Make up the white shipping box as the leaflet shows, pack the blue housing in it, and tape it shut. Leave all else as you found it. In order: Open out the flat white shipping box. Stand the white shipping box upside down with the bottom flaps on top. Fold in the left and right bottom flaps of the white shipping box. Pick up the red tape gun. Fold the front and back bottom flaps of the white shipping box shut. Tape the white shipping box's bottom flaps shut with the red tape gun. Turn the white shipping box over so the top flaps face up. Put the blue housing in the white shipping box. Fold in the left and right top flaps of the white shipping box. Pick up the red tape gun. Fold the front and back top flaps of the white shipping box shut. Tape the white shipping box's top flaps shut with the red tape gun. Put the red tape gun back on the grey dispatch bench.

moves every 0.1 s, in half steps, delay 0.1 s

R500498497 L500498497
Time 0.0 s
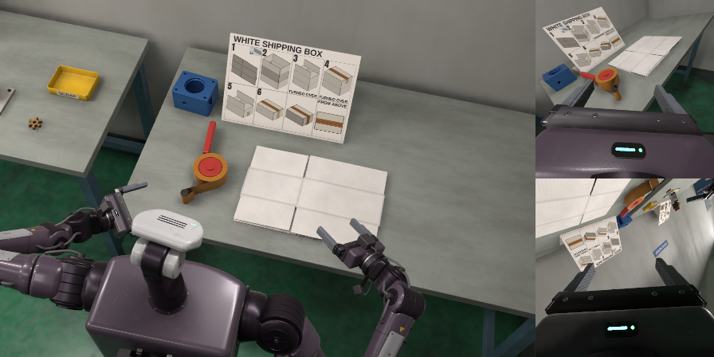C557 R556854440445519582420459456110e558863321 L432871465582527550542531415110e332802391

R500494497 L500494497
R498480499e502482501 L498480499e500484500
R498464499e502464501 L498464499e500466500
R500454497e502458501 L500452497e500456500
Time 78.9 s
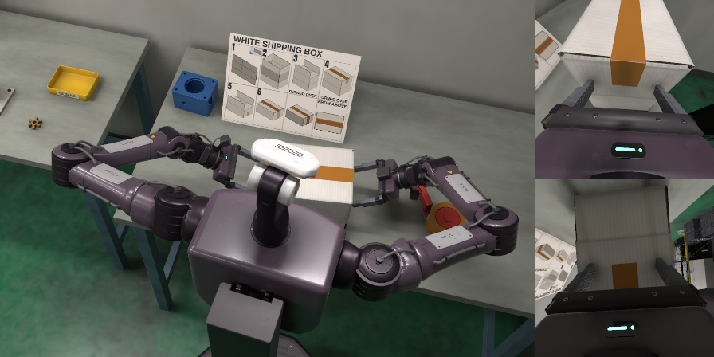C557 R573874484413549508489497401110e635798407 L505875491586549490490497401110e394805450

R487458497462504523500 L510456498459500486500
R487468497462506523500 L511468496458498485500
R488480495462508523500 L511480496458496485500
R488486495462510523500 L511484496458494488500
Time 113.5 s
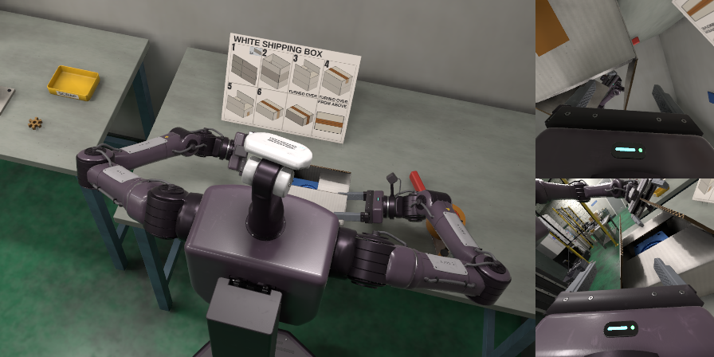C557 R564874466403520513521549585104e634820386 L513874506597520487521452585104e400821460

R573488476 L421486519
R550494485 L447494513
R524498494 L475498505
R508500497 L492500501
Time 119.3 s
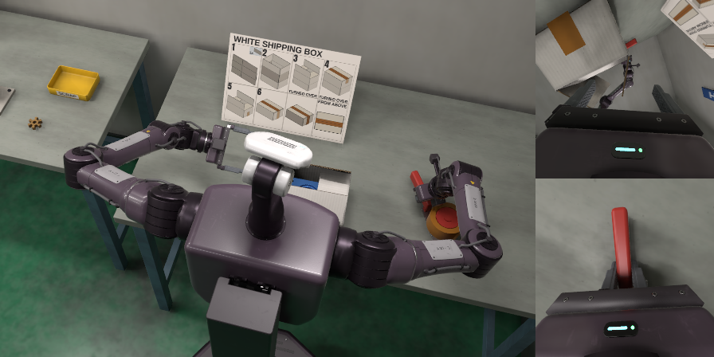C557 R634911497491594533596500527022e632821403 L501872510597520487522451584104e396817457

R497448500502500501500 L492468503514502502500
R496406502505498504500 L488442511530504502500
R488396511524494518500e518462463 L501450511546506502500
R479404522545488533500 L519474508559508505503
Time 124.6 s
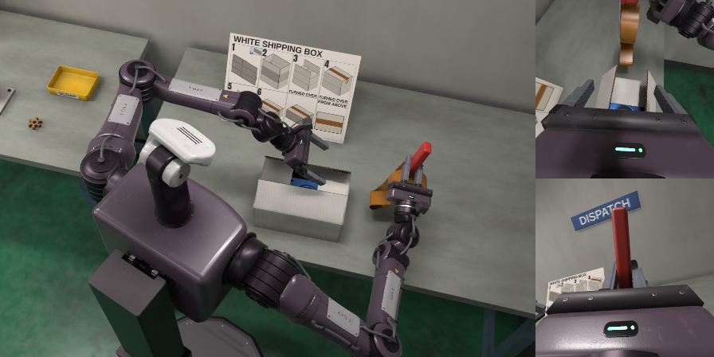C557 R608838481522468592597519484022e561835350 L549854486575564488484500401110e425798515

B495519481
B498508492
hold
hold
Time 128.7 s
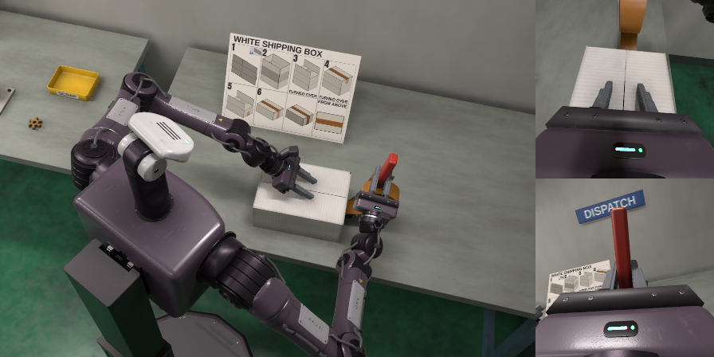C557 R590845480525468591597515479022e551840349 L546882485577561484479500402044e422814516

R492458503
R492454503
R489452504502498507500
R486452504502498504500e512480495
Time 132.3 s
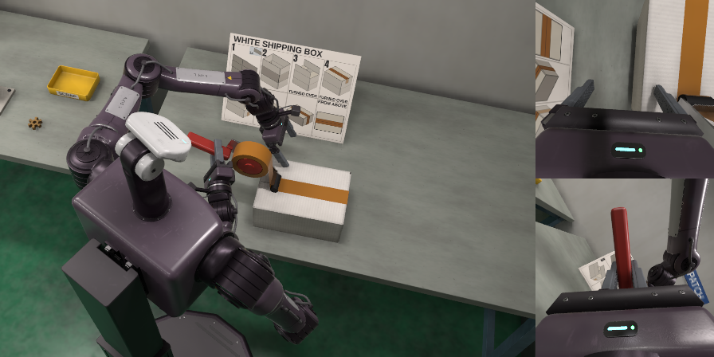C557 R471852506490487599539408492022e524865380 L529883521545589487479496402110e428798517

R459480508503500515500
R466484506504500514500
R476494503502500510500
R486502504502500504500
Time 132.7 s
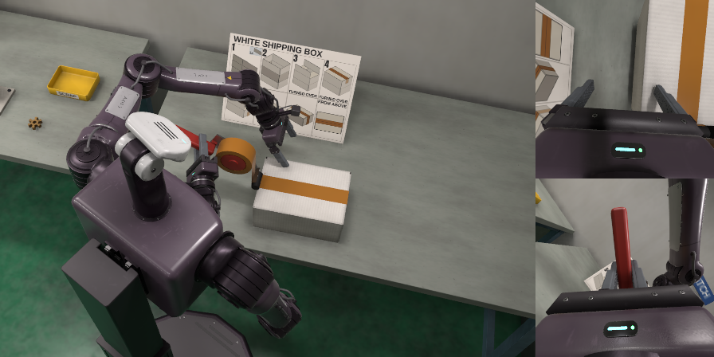C557 R462849508492484598549413490022e516867383 L529883521545588487479496402110e428798517

R500512500502500501500
R511516496500500500500
R521516494500500500500
R524514494
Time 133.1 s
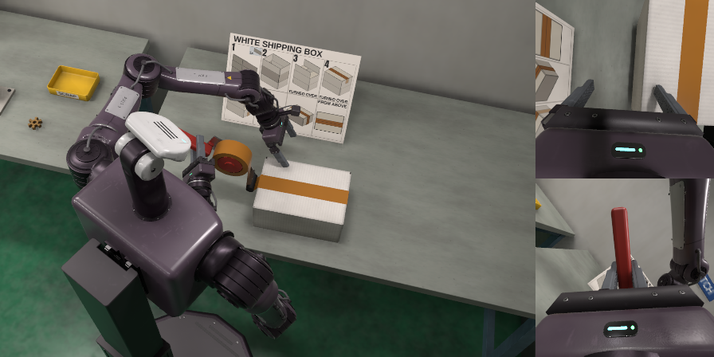C557 R462852508492483598551415490022e516867382 L529883521545588487479496402110e428798517

R520522496500500500500
R514532496
R510536498500502497500
R511530499501502498500
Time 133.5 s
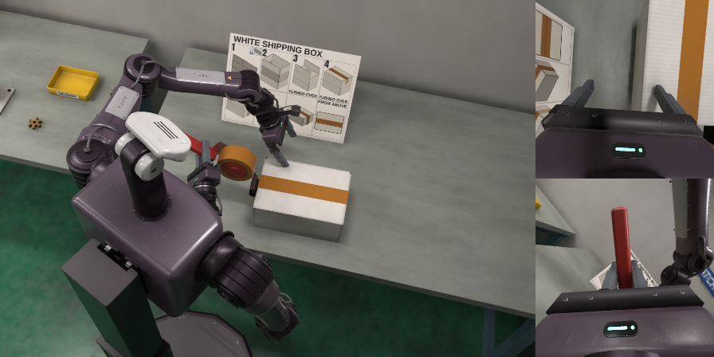C557 R465858507492482598554417489022e517867380 L529883521545588487479496402110e428798517

R521506497502500504500
R531482492502500513500
R536472491504502517500
R535470493504502517500
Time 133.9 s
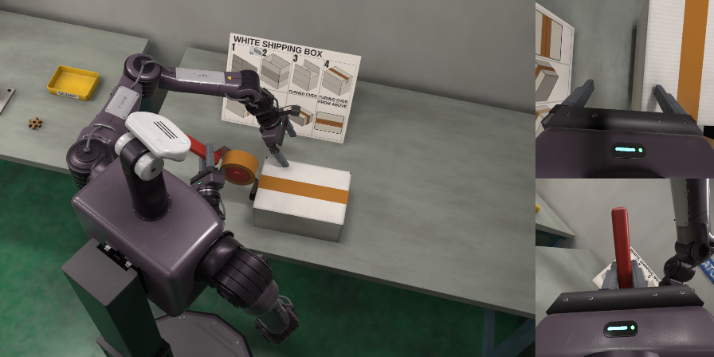C557 R469858506494479598563423488022e517867377 L529883521545588487479496402110e428798517

R535470493504502517500
R536472491504502517500e515496492
R536474491506500518500
R535474493504500517500
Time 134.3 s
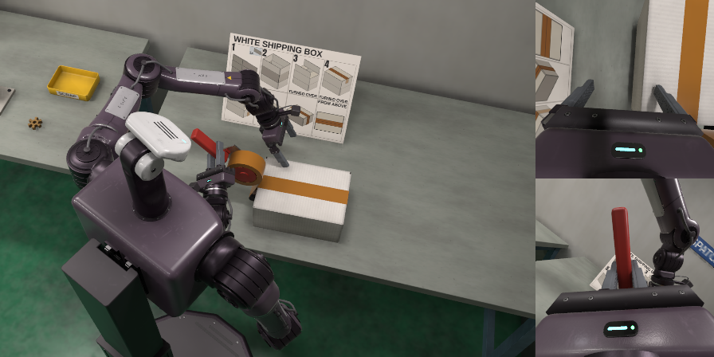C557 R476852505498475597575436485022e520867375 L529883521545588487479496402110e428798517

R522484495503502508500
R504494498500502497500 L499516504
R485502503496502489500 L499496504
R468506507496500483500 L499472504
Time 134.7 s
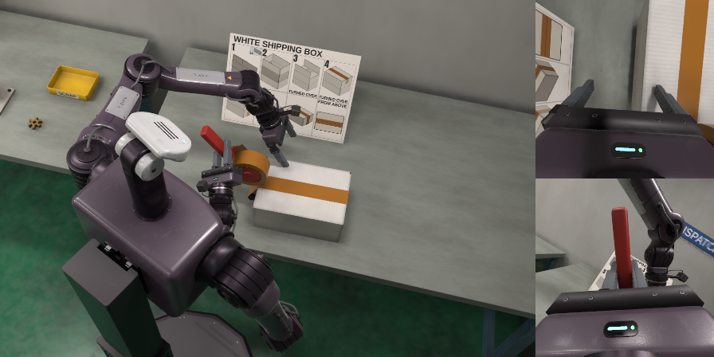C557 R479850504500474597579441484022e519867374 L529883521544589487479496402110e428798517

R455508509497500482500 L500452500
R448506506497500482500 L500448494
R451506503497500482500 L497464495
R455508504496498483500 L498482496
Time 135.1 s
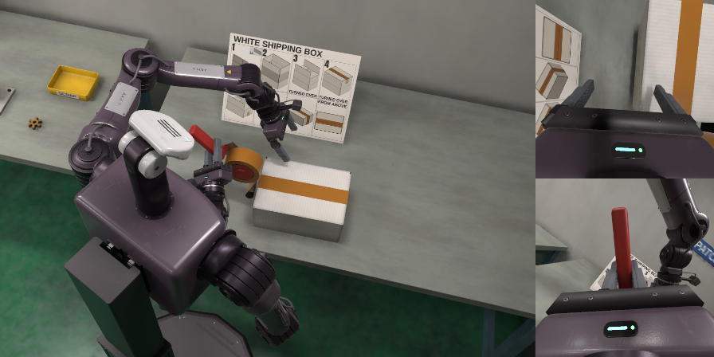C557 R470852507498477597571431485022e515868378 L529875522545589490479500402110e426793518

R459508508497498485500
R465508507496500486500 L501498498
R476502503498500490500
R488500498
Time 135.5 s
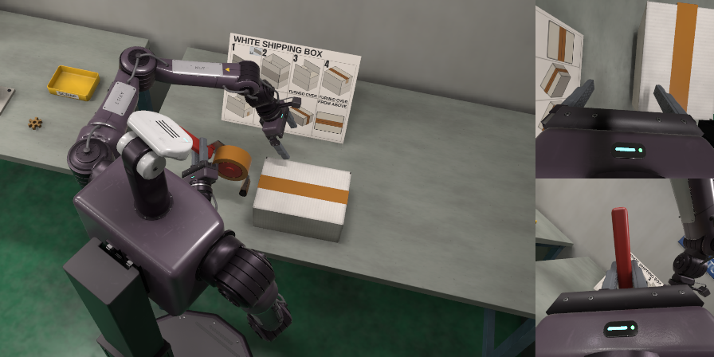C557 R461854508495479598564424487022e511869382 L529873522545589490479500402110e426793518

R495498496500500497500
R498498496500500497500
hold
hold
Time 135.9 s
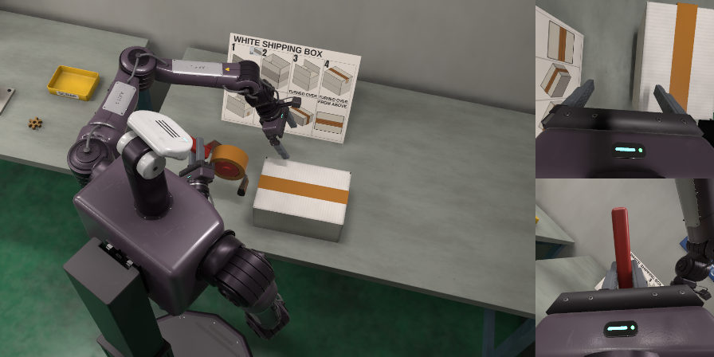C557 R460854508495479598563423487022e511869382 L529873522545589490479500402110e426793518

hold
hold
R503498497 L502500494
R504498495 L504500493
hold
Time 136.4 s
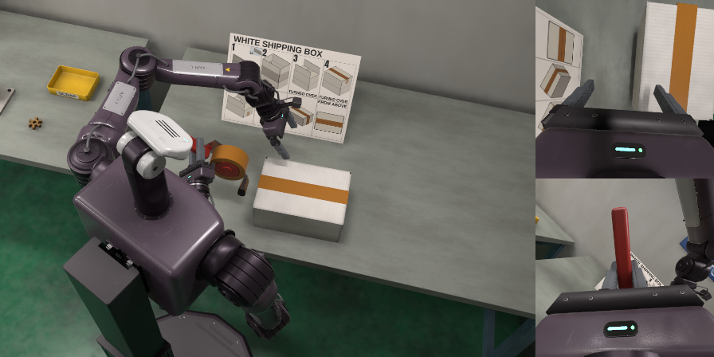C557 R461855508495479598563423487022e511869382 L529873521545589490479500402110e426793517

hold
hold
L494458508
L489418519
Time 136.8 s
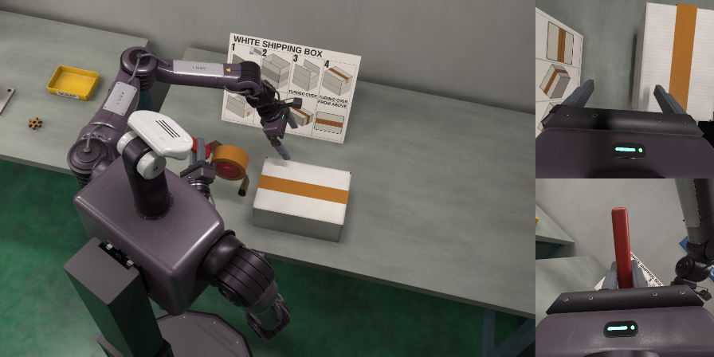C557 R461855508495479598563424487022e511869381 L529870522544589490479500402110e425792518

L489404522
L490408521
L491406523
L491408523
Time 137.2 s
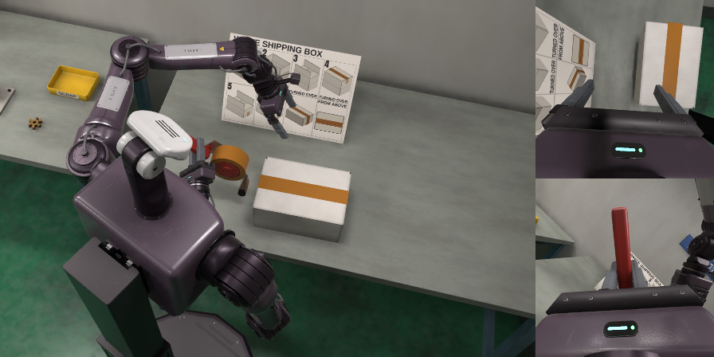C557 R461855508495479598563423487022e511869381 L526849528545589490479500402110e422782517

L492414519
L493424515
L495448509
L497476503
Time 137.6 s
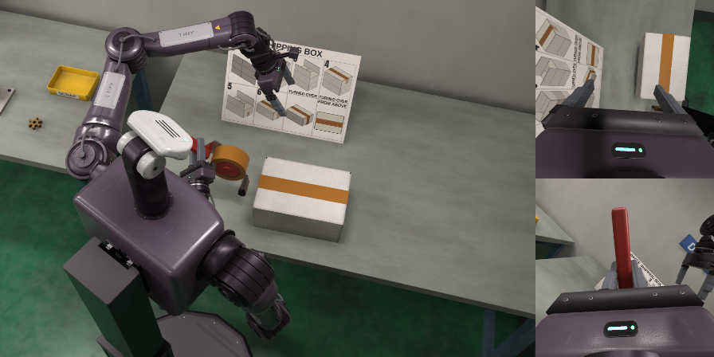C557 R461855508495479598563423487022e511869381 L525833532545589490479500402110e422775515

R500498497500500497500 L498492499
hold
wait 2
R501496496
R504496495 B500500501
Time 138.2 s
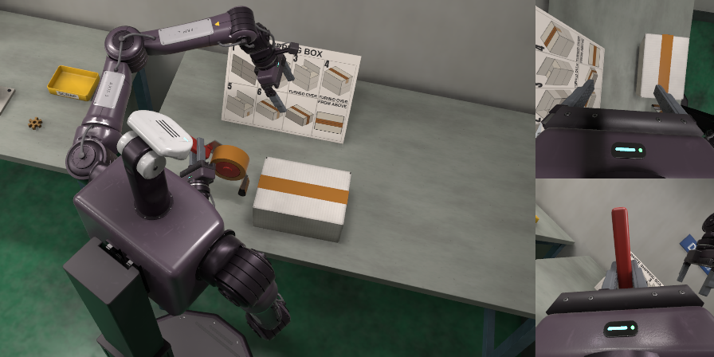C557 R461855508495479598563423487022e511869381 L525832533545589490479500402110e422774515

R505498497500502497500 B500500502
R505498497 B500500504
R508498497 B499500505
R511496496501502498500 B499501505
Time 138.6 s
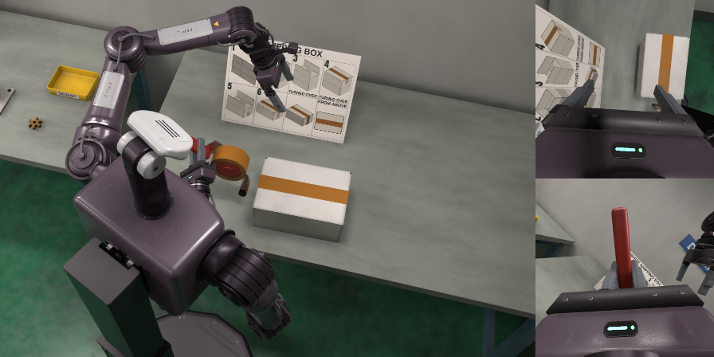C557 R461855508495480598563423487022e512868382 L524833533545589491480500402110e421774515

R512496495501504498500 B499501506
R515498495500504497500 B499501508
R517498496500504497500 B499500509
R518498494500504497500 B499500510
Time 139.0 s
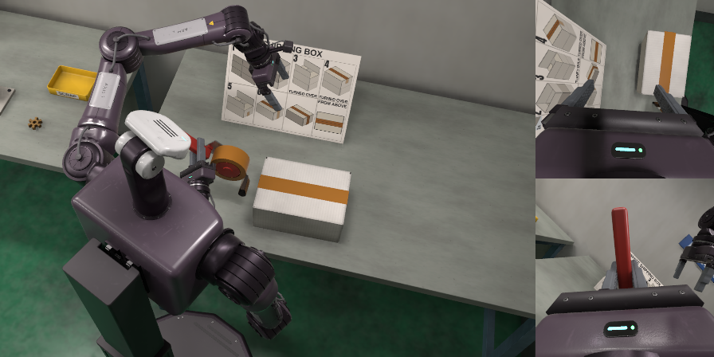C557 R461855508495479598563423487022e512868382 L520832535545589492482500402110e418774514

R521498494498504499500 B499501511
R522496495500504500500 B499501511
R521496494501506498500 B499501512
R524498494500506497500 B498501514
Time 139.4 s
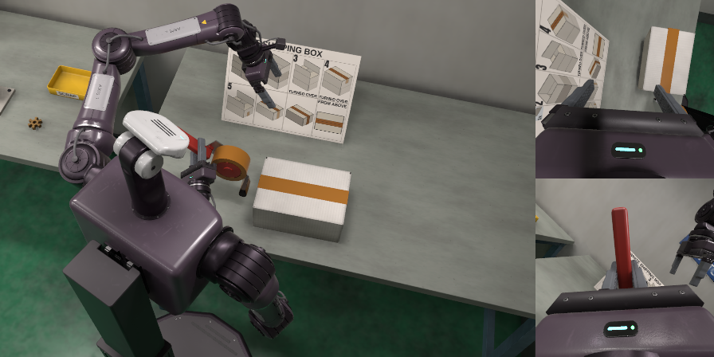C557 R461854508495479598563424487022e513868383 L515833537545589493486500401110e413774513

R526498494500506497500 B498501515
R529496493500506497500e514496499 B498501515
R532496493501506498500e514496499 B498502516
R534496494501508498500e511498496 B498502517
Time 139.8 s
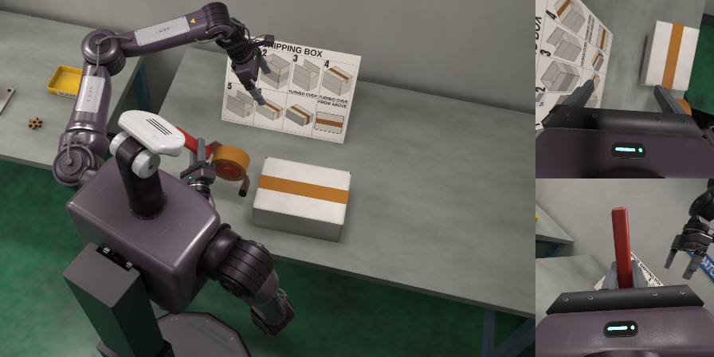C557 R461855508495480598563423487022e515868384 L507832540545589495490500400110e406774511

R532498493500508497500e510498495 B498501518
R532498493500508497500e511498493 B498501519
R536496491500508497500e511496493 B498501519
R539496491500508497500e512496492 B498501520
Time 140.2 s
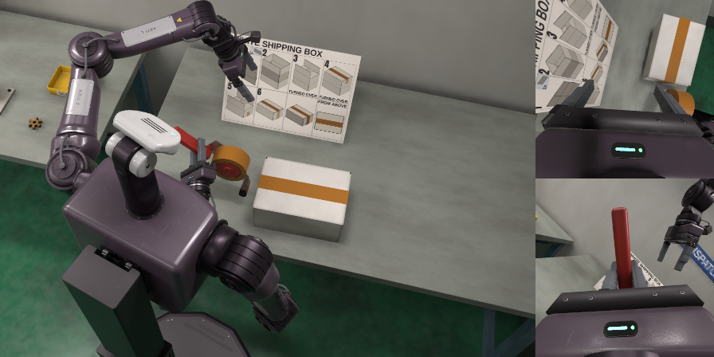C557 R461855508496479598563423487022e517867386 L498833543546589498496500400110e399774509

R539498491501508498500e512496492 B498502521
R539498491501508498500e512498492 B498502521
R539498494500510497500e512498492 B497502521
R541498492498510499500e511496493 B497502522
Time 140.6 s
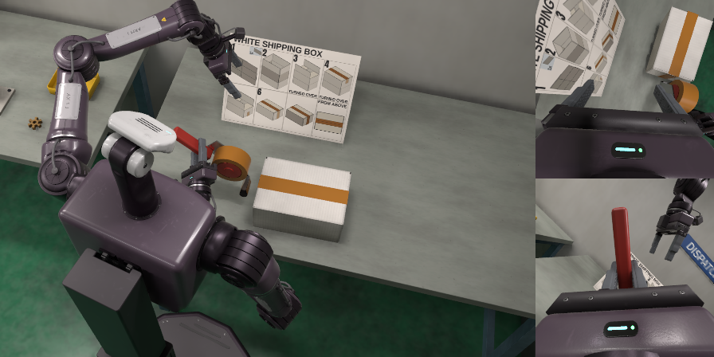C557 R462855508496479598563423486022e519867388 L487833546546589501502500400110e390774505

R542496491500510500500 B497502523
R542496491501510498500 B498501523
R543498492500510497500 B498501523
R546498492500510497500 B497502524
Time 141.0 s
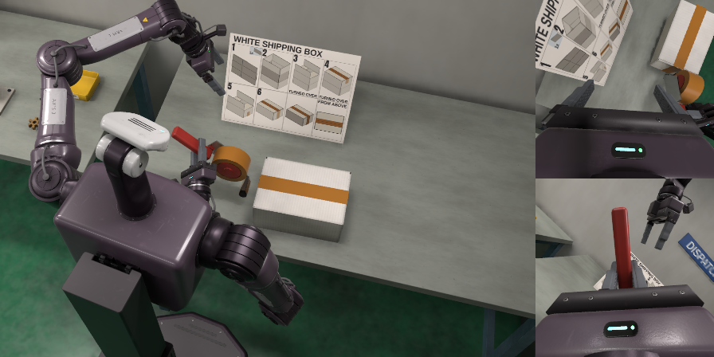C557 R462855508496479598563423486022e521866391 L475832548546589504510500400110e381774501

R543496492500510497500 B497502524
R542496491500510497500 B497502524
R545498491501510498500 B497502524
R545498491501510498500 B497502524
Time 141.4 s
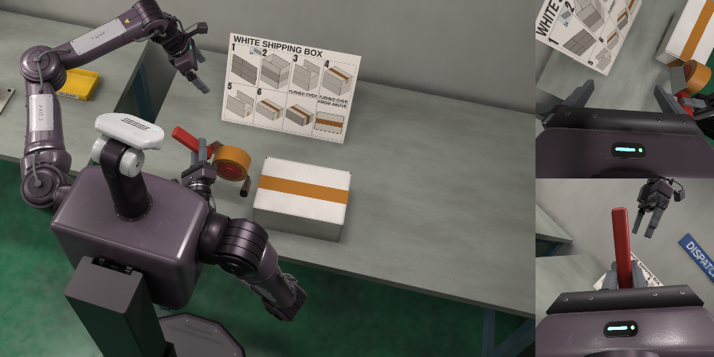C557 R462855508496479598563423486022e522865393 L462833550545589508517500401110e372774495

R545498491500510497500 B497501524
R546498492500510497500 B498501524
R546496492500510497500 B498502524
R543496492498510499500 B497502524
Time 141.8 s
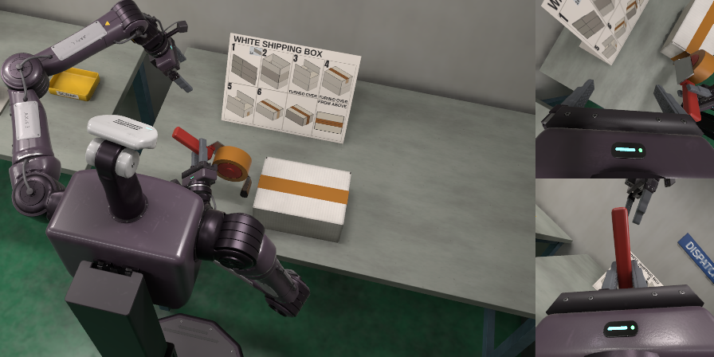C557 R463855508496479598562423486022e524863395 L449832550544589511524500403110e363774489

R542498491498510499500e517492496 B497502524
R543496489501510498500 B497502524
R543496492501510498500 B497502524
R543498492501510498500 B497502523
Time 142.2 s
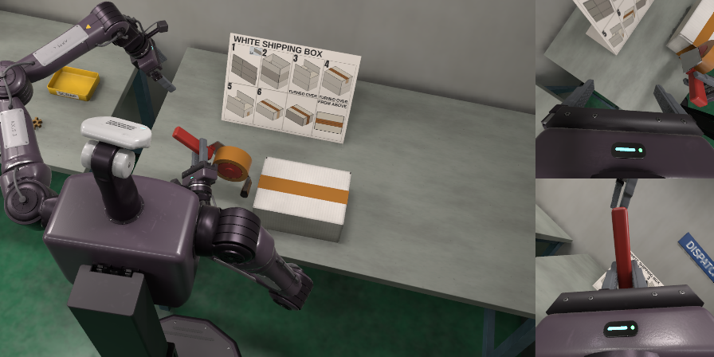C557 R463854508497479598563423486022e526862399 L436832550543589514532500405110e355774482

R542498491500510497500 B498502523
R541498492500510497500 L500498497 B498501522
R541498492500508497500 B498501522
R541498492500508497500 B497502522
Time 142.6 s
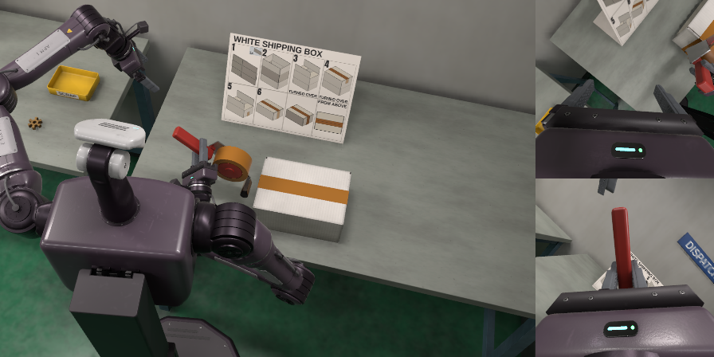C557 R463855508497479598563423486022e528860402 L424832549542589517538500408110e348774476

R539498491501510498500 B497502521
R536496491501508498500 B498501520
R535496493500508497500 B498501520
R535498496498508499500 B498502519
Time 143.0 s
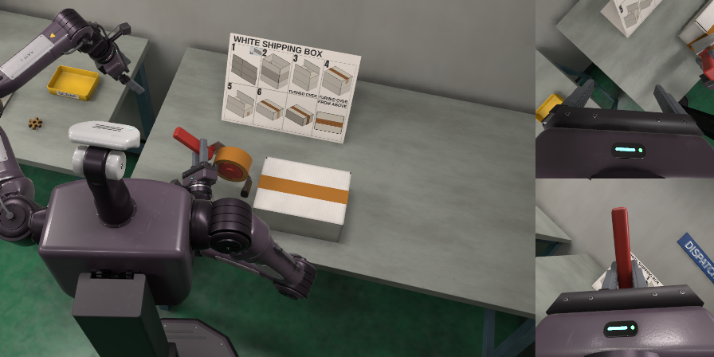C557 R463854508496479598563423486022e529858405 L412832546541589520544500410110e342774469

R534498494498508499500 B498502518
R531498492500508497500 B498501517
R528498492500506497500 B498501517
R529496493501506498500e512492502 B498501516
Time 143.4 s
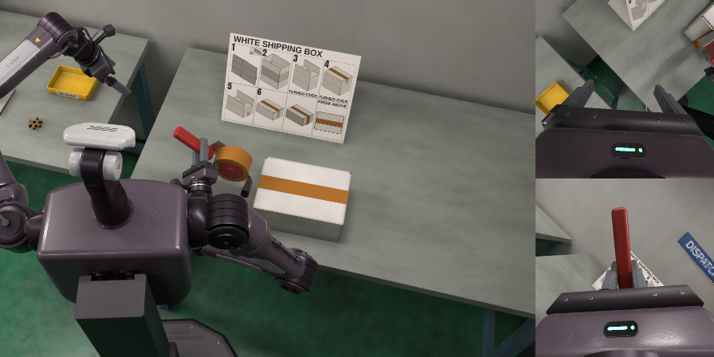C557 R463855508497480598563423486022e530856407 L403832544540589522549500413110e337774463

R529496493501506498500e510492503 B498501515
R525498495500506497500e508494499 B498501514
R524498494500506497500e506494500 B499501513
R522498495500506497500 B499501512
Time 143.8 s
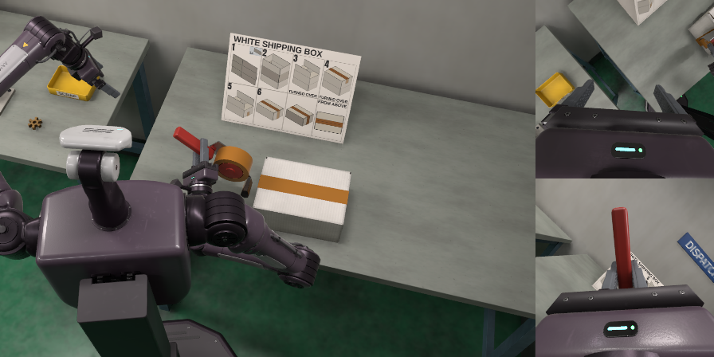C557 R463855508497479598563423486022e531854410 L395832542539589524553500415110e333774458

R520498496500504497500 B499501511
R518496494500504497500 B499501510
R517496496500504497500 B499501509
R514498496500504497500 B499500509
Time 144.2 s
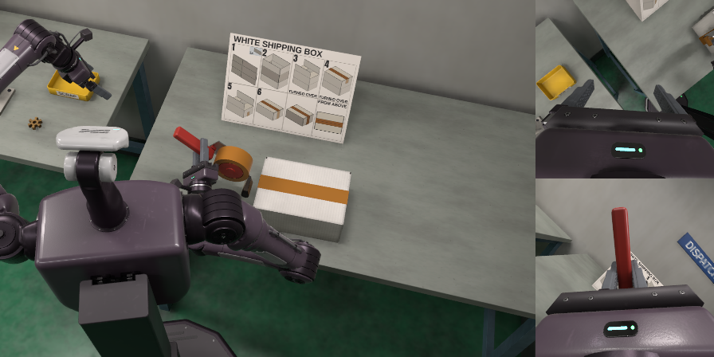C557 R463854508497479598562423486022e531853412 L390832540538589525556500417110e331774454

R512498495 B499500507
R511498496500502500500 B499501506
R510498498 B499501505
R505496497500502497500 B500500504
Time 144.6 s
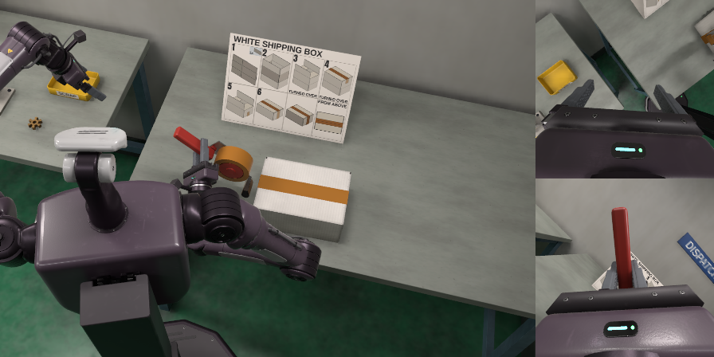C557 R463855508497479598563424486022e532852413 L386832539537589526558500418110e329774452

R504496495 B500500503
hold
R501496498
hold
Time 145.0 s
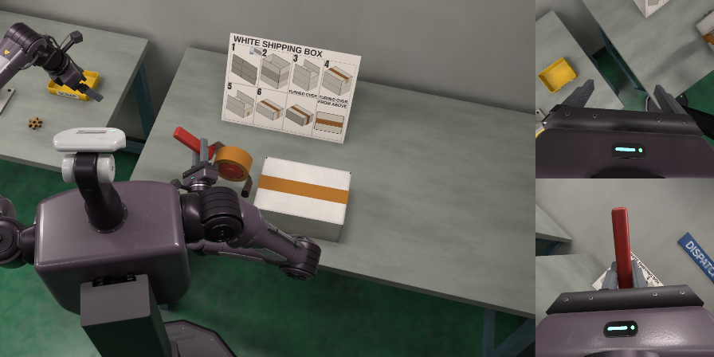C557 R463855508497479598562423486022e532852414 L385832539537589526558500419110e329774451

hold
hold
R501522524474500515500e492508488
R501548551449500533500e488510492
R500558555440502536500e488508514
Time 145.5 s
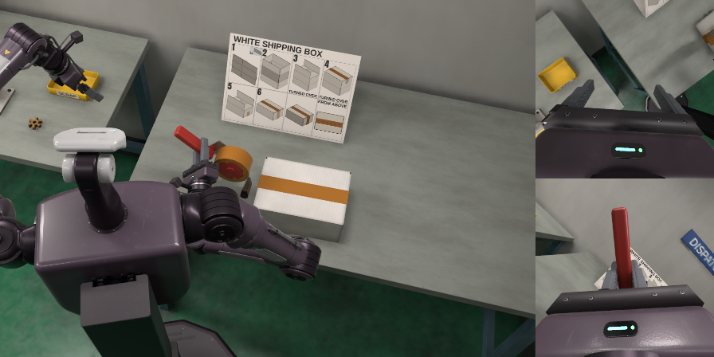C557 R464858512498492600570428496022e531853412 L385832538537589526558500419110e329774451

R499556554440506536500e488508529
R500556552440512536500e483512535
R501554551439516535500
R501552548440520533500
